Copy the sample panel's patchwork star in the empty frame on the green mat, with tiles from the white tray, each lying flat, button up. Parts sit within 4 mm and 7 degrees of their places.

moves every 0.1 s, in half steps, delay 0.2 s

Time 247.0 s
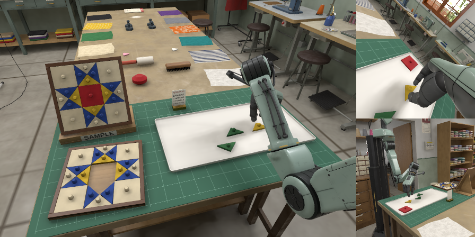C538 R581627415499600499582501557012t520534649i521579650m508552589r486549580e580610321

R502522500500500498500
hold
hold
hold
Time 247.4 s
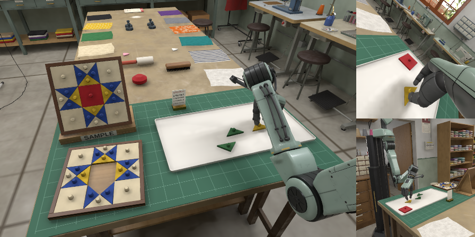C538 R584633416500600500584500554012t520534649i521579650m508552589r486549580e581610320

hold
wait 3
R500512500t500504500i500498500
R500520498t500505500i500496500
R500518498t500505500
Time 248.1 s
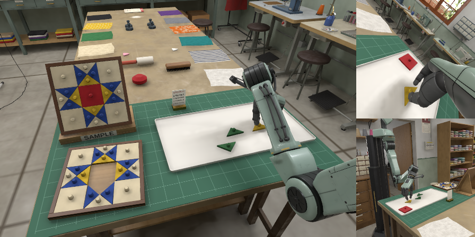C538 R584633416500600500584500554012t520534649i521578650m508552589r486549580e581611320

R500512500t500505500i500496500
Rt500504500i501496500
R500502500t500504500i501496500
Rt500505500i501496500
